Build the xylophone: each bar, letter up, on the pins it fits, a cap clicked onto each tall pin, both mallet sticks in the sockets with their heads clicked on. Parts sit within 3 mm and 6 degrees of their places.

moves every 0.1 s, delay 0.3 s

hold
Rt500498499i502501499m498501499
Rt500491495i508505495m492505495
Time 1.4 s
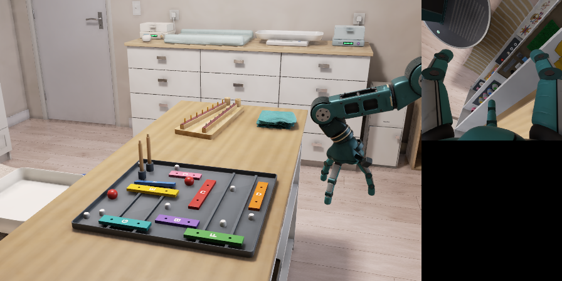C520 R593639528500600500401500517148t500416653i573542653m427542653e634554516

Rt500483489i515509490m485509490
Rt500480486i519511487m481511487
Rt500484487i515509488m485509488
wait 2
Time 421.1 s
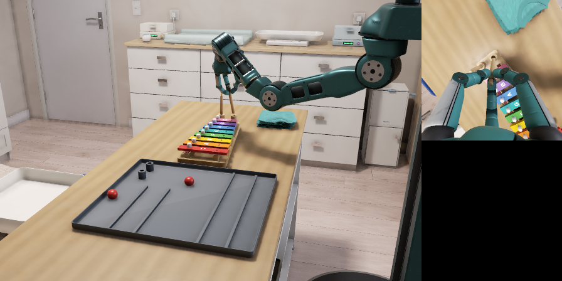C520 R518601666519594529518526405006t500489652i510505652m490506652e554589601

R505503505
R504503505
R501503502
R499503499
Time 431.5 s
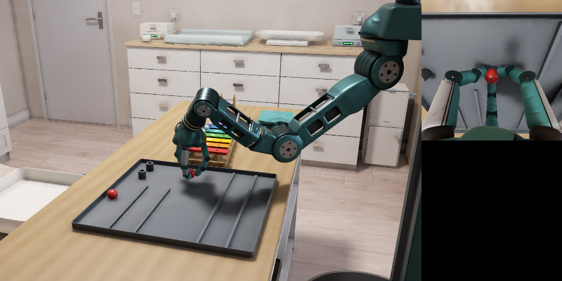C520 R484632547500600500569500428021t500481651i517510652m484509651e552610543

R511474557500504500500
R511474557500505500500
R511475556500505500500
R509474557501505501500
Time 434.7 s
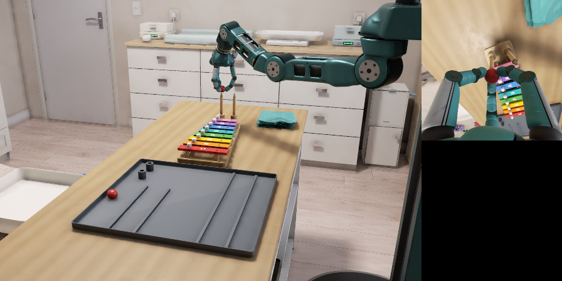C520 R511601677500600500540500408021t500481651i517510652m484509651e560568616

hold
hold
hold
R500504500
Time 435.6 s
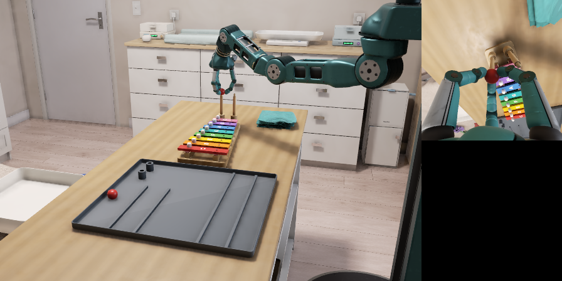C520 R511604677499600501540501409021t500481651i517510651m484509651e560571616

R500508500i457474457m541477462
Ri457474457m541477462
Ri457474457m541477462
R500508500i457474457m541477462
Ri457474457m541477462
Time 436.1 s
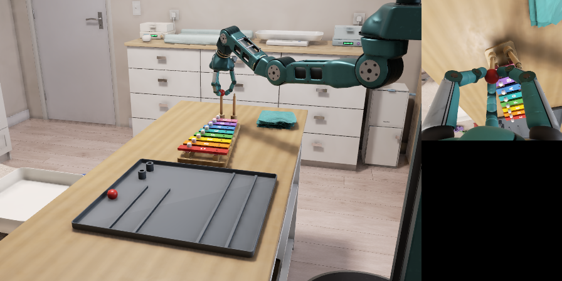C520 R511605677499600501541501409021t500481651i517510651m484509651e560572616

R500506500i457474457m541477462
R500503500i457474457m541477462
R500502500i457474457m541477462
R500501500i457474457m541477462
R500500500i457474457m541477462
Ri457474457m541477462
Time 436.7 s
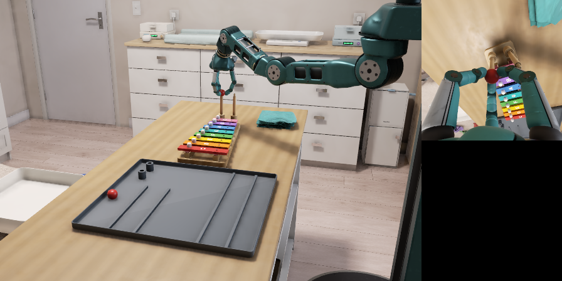C520 R511605677499600500541500409021t500481651i517510651m484509651e560571616

Ri457474457m541477462
Ri457474457m541477462
Rt500529482i465478471m534481474
Rt500511495i486491493m513493494
Rt500499500i500500501m500500501
Rt500499500i501500500m499500500
Rt500499499i501501499m499501499
Rt500499499i501501499m499501499
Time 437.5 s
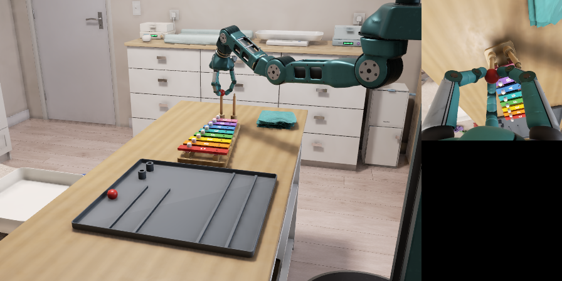C520 R511605677500600500541500409022t500480651i517510652m484509651e560571616

Rt500498499i502501499m498501499
Rt500498500
hold
Rt500499501i502501501m498501501
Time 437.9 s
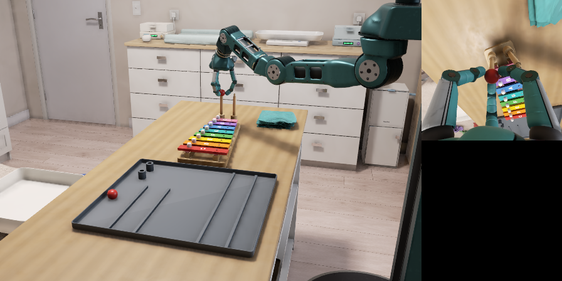C520 R511605677500600500541500409027t500477651i520511652m482511651e560571616

Rt500498501i502501501m497502501
Rt500498501i502501501
Rm498501501
R500499500t500499501
R501493500
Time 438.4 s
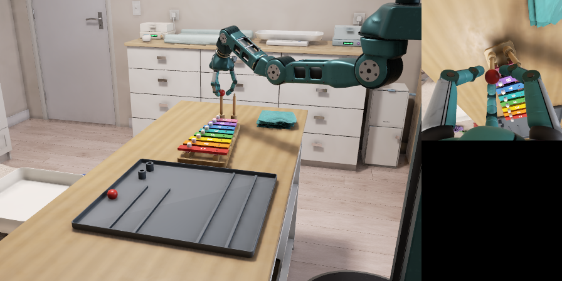C520 R511605677500600500541500409033t500475651i522513652m479512652e560571616

R501485501t500498500i502501500m498501500
R504475502500502500500
R506468504500503500500t500499500
R508466505500504500500
R508468505500504500500
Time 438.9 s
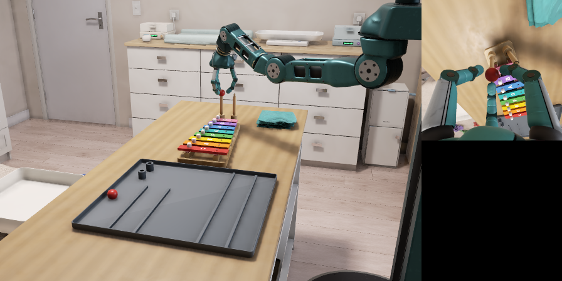C520 R511602677500600500541500409036t500473652i523513652m477513652e560569616

R506476504500503500500
R504485502
R502493501
hold
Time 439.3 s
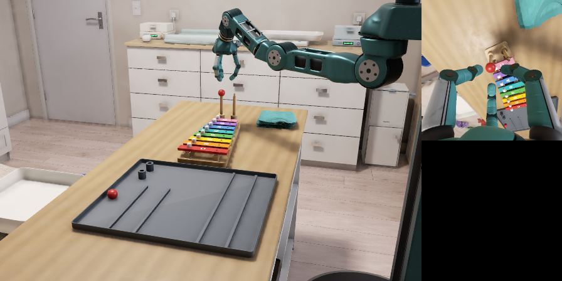C520 R514588679500600500536500407039t500472652i524514652m476514652e561558618

hold
hold
B500500502
B500500506
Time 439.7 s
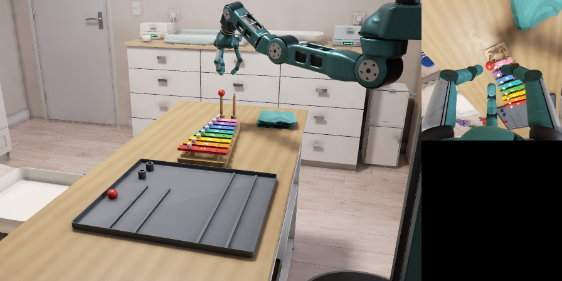C520 R515584680500600500535500406039t500472652i524514652m476514652e561554618

B499500513
B499500520
R499500499 B499500527
B499500533
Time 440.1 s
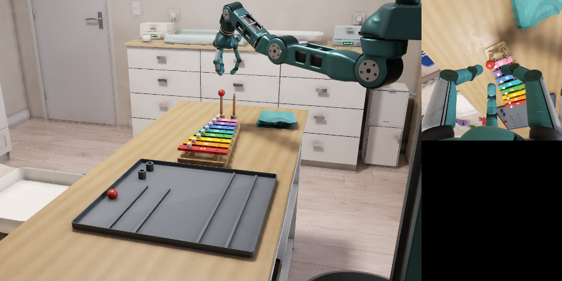C520 R514584678500600500536500407039t500472652i524514652m476514652e561554618

R499500499 B498500540
B498500546
B497500551
R500500499 B497500556
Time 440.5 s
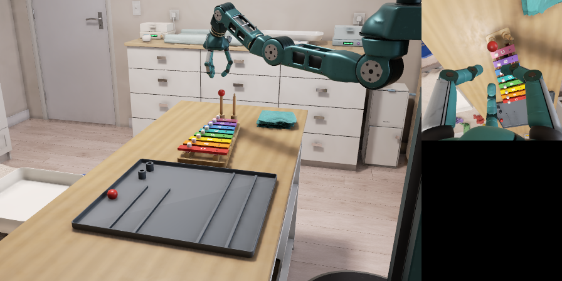C520 R503584667500600500544500410039t500472652i524514652m476514652e556554612

R500500499 B497500561
B497500566
B497500570
R500499499 B497500574
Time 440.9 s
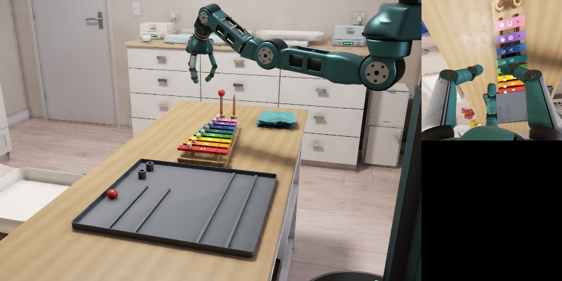C520 R487584644500600500558500418039t500472652i524514652m476514652e549554598

R500499499 B497500577
B496500580
B496500582
B496500584
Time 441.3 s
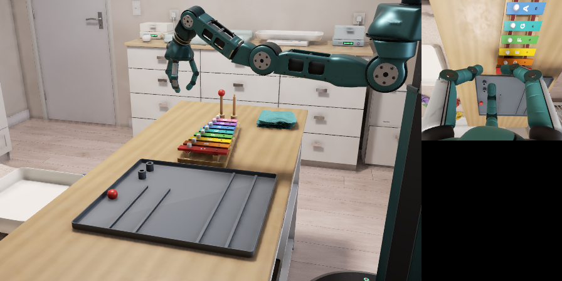C520 R472584609500600500574500433039t500472652i524514652m476514652e542554578

B496500585
B496500585
B496500585
B496500585
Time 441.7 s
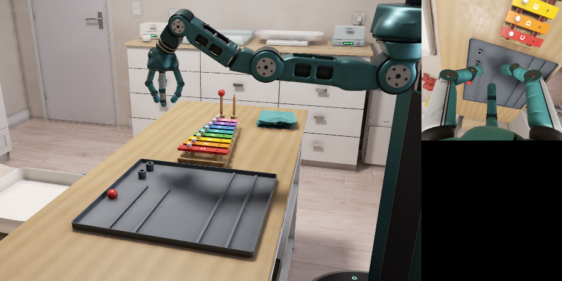C520 R464584565500600500588500453039t500472652i524514652m476514652e539554554

B496500584
B496500582
B496500580
B497500577
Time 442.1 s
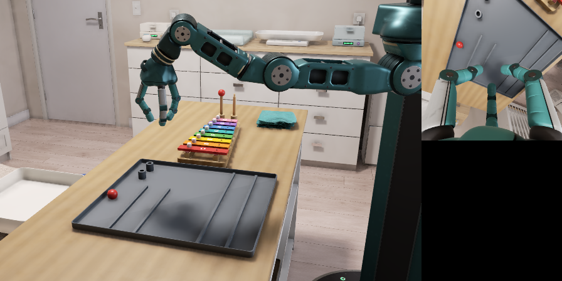C520 R467584520500600500597500477039t500472652i524514652m476514652e543554528

B497500574
B497500570
B496500566
B497500561
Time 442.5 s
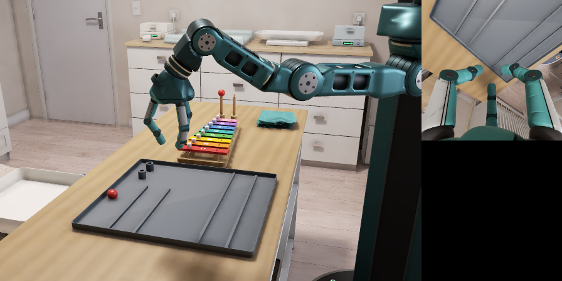C520 R480584481500600500600500500039t500472652i524514652m476514652e552554505

R500500501 B497500556
B498500550
B498500544
B498500538
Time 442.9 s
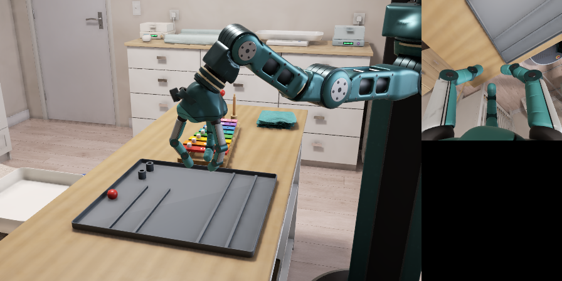C520 R497584451500600500598500520039t500472652i524514652m476514652e564554489

B498500532
R499499501 B499500526
B499500519
R499500501 B499500512
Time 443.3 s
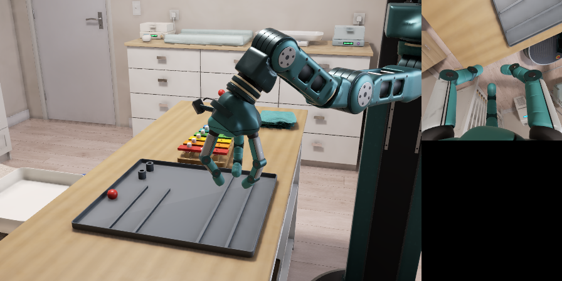C520 R512584434500600500595500532039t500472652i524514652m476514652e573554479

R499501502500501500500 B500500506
B507500501
R500500500 B520500499
B535500498
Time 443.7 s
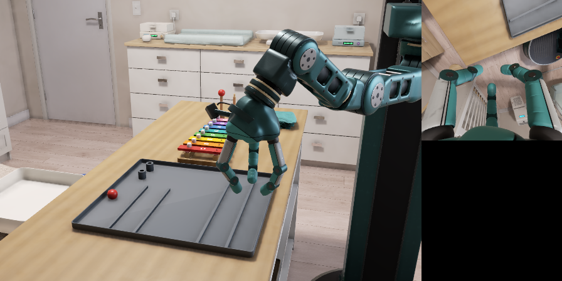C520 R518584427500600500593500537039t500472652i524514652m476514652e578554475

B547500498
B554500498
B555500498
B549499498
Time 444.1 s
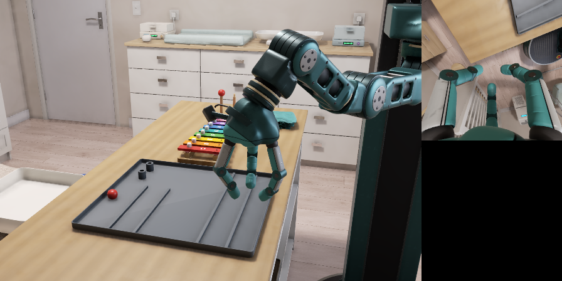C520 R516584418500600499593501536039t500472652i524514652m476514652e576554467

B539499498
B524500500
B509500501
B501500494
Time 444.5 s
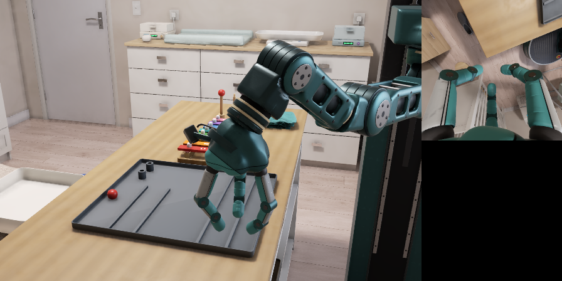C520 R508585396500600500593500536039t500472652i524514652m476514652e570554446

B502500483
B506499469
R498503498 B509499458
R497503499 B511499449
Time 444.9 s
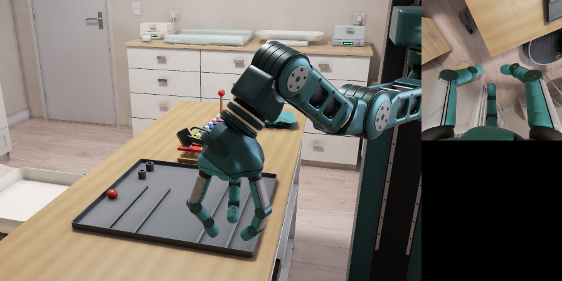C520 R506584394500600500594500535039t500472652i524514652m476514652e567554440

B513499441
B514499433
R500499501 B515499427
B515498424
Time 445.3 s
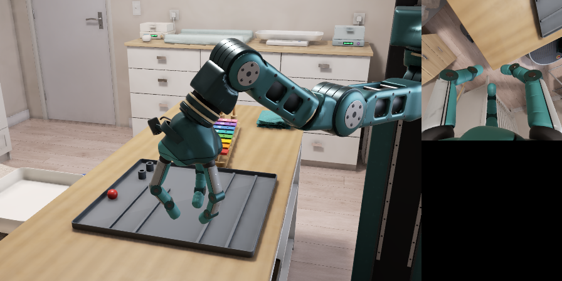C520 R489585409500600500598500522039t500472652i524514652m476514652e558554446

R499500500 B516498422
B516498423
B516498426
B515499429
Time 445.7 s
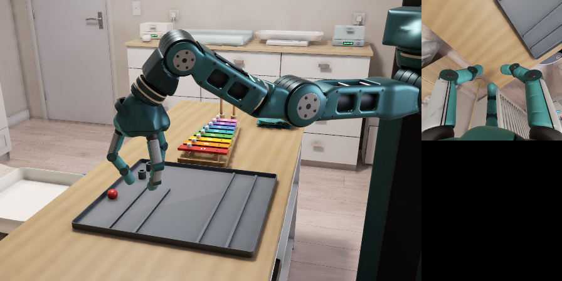C520 R466584439500600500600500500039t500472652i524514652m476514652e542554458

B514499434
B512499440
B510499448
R501500499 B508499458
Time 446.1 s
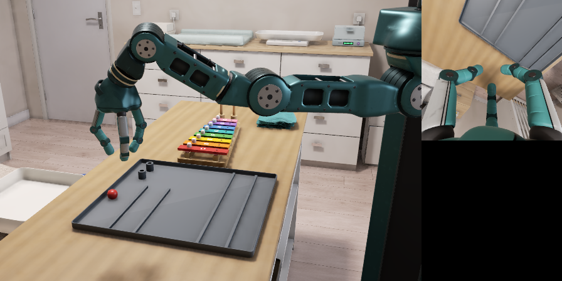C520 R450584472500600500597500477039t500472652i524514652m476514652e528554475

B507499468
B504499479
R500499498
hold
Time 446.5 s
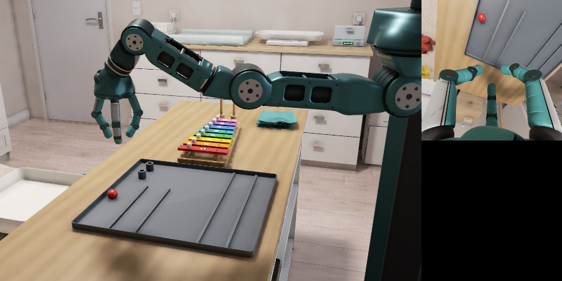C520 R444584496500600500593500463039t500472652i524514652m476514652e521554489

hold
hold
hold
R498508504500501501500
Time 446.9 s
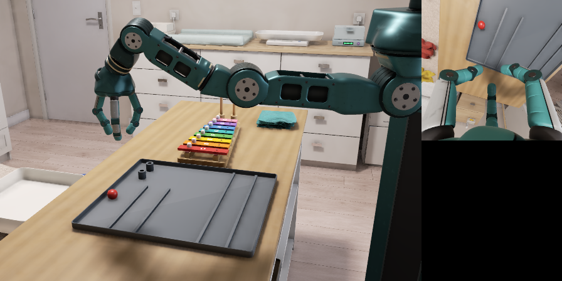C520 R443584500500600500592500461039t500472652i524514652m476514652e520554492

R496516508501501502500
R493526513502502504500
R490534517503503507500
R488544521504505509500
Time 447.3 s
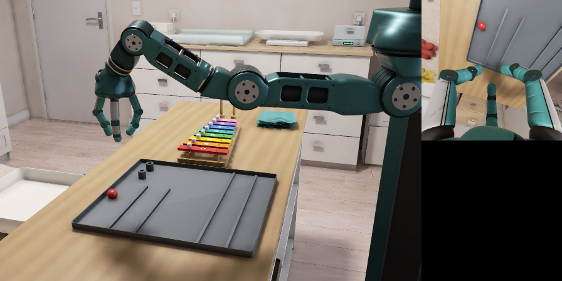C520 R443586501499600500592501460039t500472652i524514652m476514652e520555492

R487549523505506510500
R487551524506505511500
R487549523506505510500
R488544520505504508500
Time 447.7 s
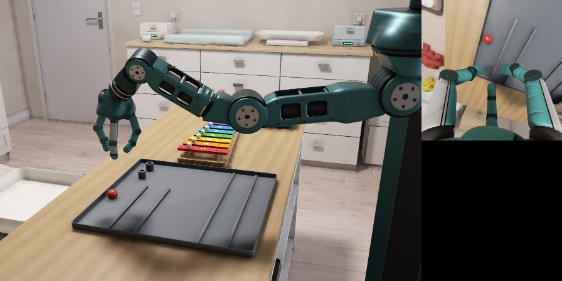C520 R438602509488599505589513456039t500472652i524514652m476514652e521570494

R490537516504503507500
R494526510
R497516505501501502500
R499507502
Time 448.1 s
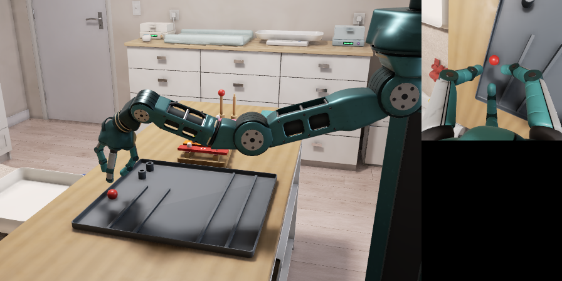C520 R432622519476596514583528452039t500472652i524514652m476514652e525585496

R500504501
hold
hold
hold
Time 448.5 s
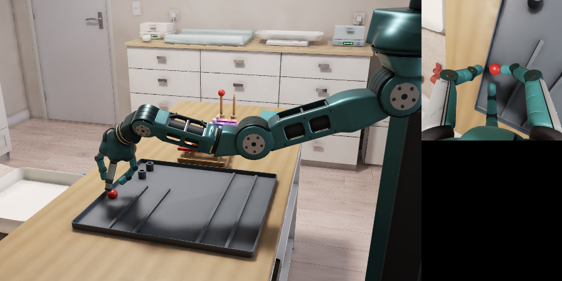C520 R431629521474595516581531451039t500472652i524514652m476514652e526588497

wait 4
R501504499
R501508499
R501510500500499500500
R500511500
R500512500
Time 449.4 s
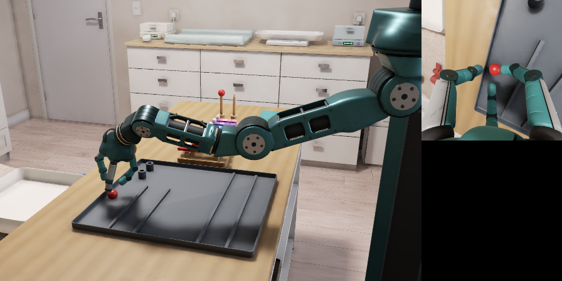C520 R431629521474595516581531451039t500472652i524514652m476514652e526588497

R500512500
R500509500
R500506500
hold
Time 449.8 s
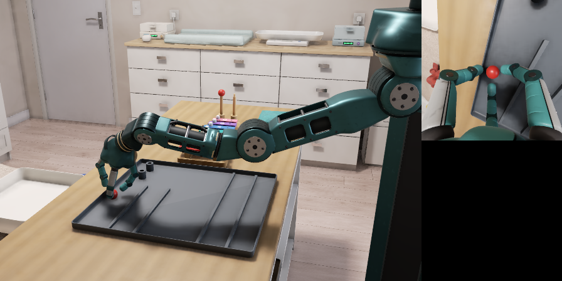C520 R431634521474595516582531451039t500472652i524514652m476514652e526590497

R501501500
Rt500502500i498499500m502499500
R500501500t500505500i496498500m504498500
hold
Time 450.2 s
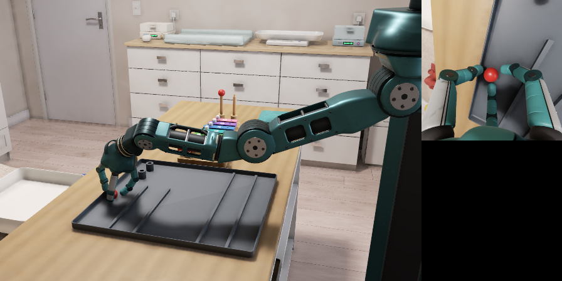C520 R431637521473595516582531451039t500472652i524514652m476514652e527590497

Rt500506500i496498500m504498500
Rt500506499i496498500m504498500
Rt500506499i496498500m504498500
Rt500506499i496498500m504498500
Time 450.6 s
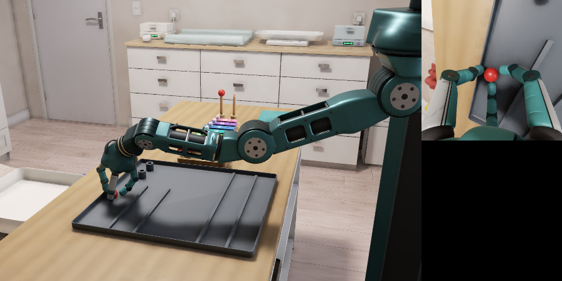C520 R431637521473595516582531452034t500474653i522512652m478513652e527591497

Rt500506500i496498500m504498500
Rt500502499i496498499m503498499
Rt500507497i490494495m510494495
Rt500512494i484491491m516491491
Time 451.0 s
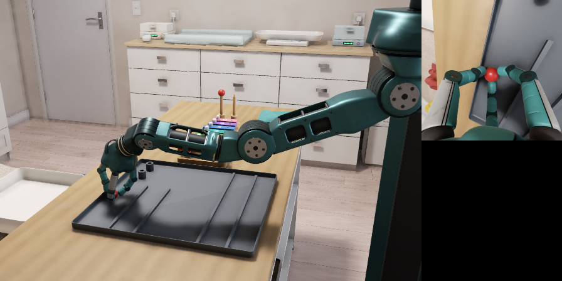C520 R431637521473595516582531451025t500479653i518510653m482511653e527591497

Rt500513493i483490490m516491490
Rt500513494i484491491m516491491
hold
hold
R503493504
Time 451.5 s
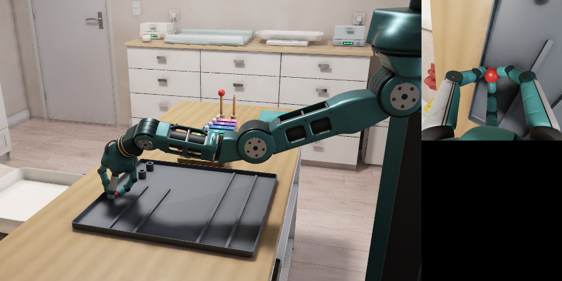C520 R431637521473595516582531451022t500480652i517510652m483510652e527591497

R508485510500501500500
R517480520500505500500
R525477530500509500500
R531477538500512500500
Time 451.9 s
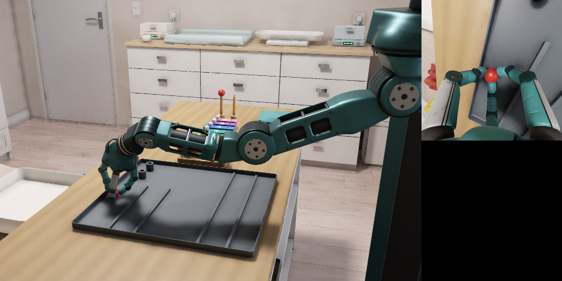C520 R432636522474595516582531451022t500480652i517510652m483510652e527591497

R535477544500514500500
R537477545500516499500
R537477546500517499500
R537477546500518500500
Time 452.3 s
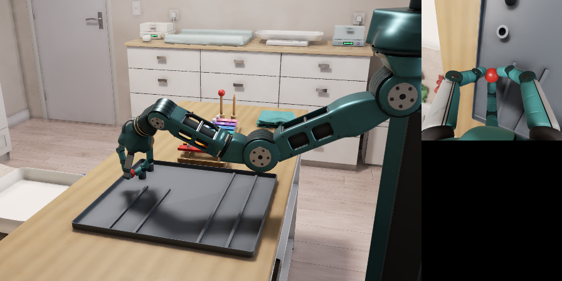C520 R444626536475595520574531440022t500480652i517510652m483510652e531599502

R537477545500518500500
R537477545500518499500
R537477545500517499500
R537477545500516499500
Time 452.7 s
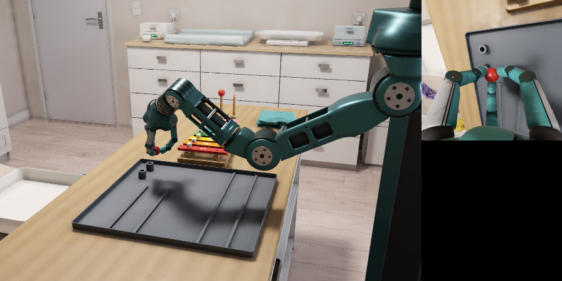C520 R460616555481595525556531424022t500480652i517510652m483510652e535601510

R536477544501515499500
R532479540501513500500
R527484533500510500500
R519488524500507499500
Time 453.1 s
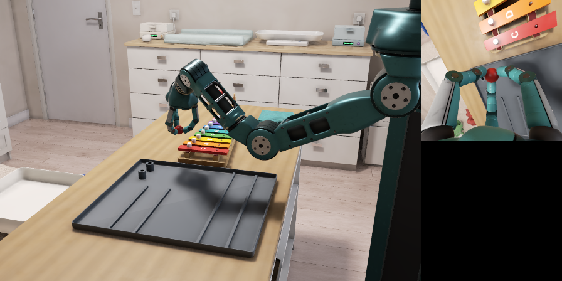C520 R477606575488595528536531412022t500480652i517510652m483510652e536598520

R513492516500504499500
R506496507
hold
Ri484491491m515492493
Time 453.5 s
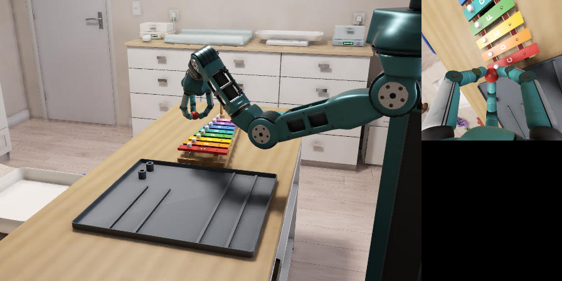C520 R487600588492595530524531408022t500480652i517510652m483510652e538594529

hold
hold
R500500500t500512495m516492492
hold
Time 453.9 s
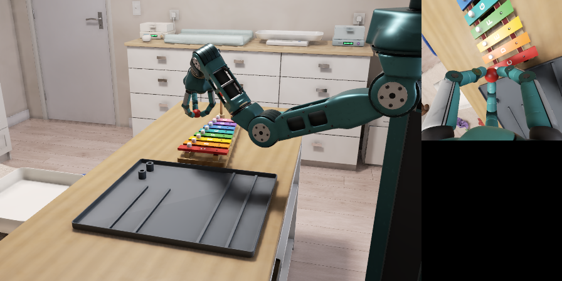C520 R488599589493595530523531408022t500480652i517510652m483510652e539594530

R499500501
hold
R500500500
hold
hold
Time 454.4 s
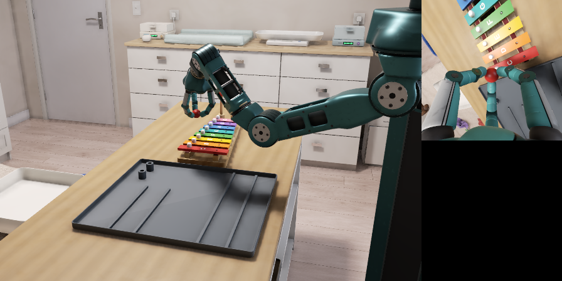C520 R488599589493595530524531408022t500480652i517510652m483510652e539593530

B500500503
B498500511
B495500523
R500499499 B493500533
B491500542
R500499499 B490500550
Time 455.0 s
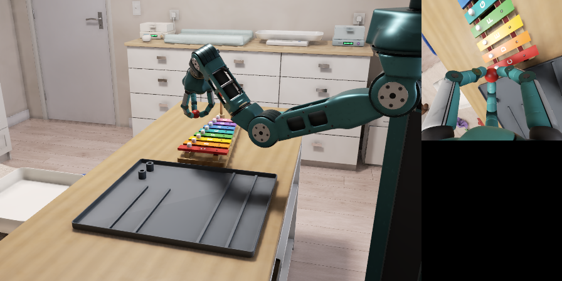C520 R487599587492595530525531408022t500480652i517510652m483510652e539593529

R500500499 B488499559
R500500499 B487499565
B485499570
B485499573
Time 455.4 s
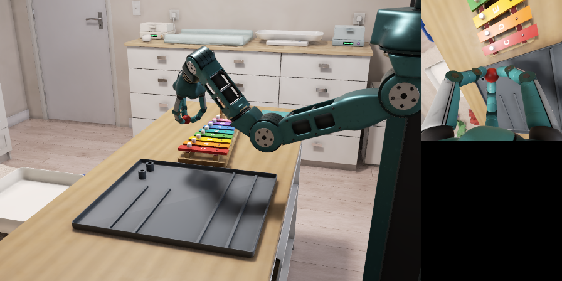C520 R480599570488595528537531412022t500480652i517510652m483510652e539593520

B485499575
R500500500 B486499575
B486499573
B487499569
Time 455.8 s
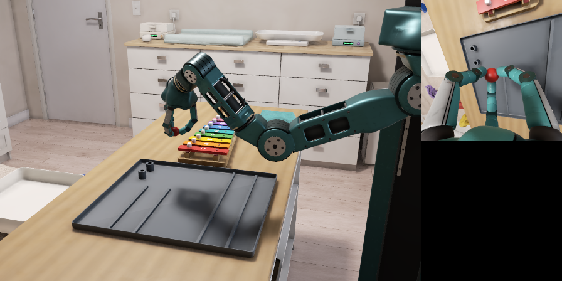C520 R473599541483595525555531422022t500480652i517510652m483510652e542593505

B488499563
B490499557
Rm516492492 B491499548
R500500501m516492492 B493499539
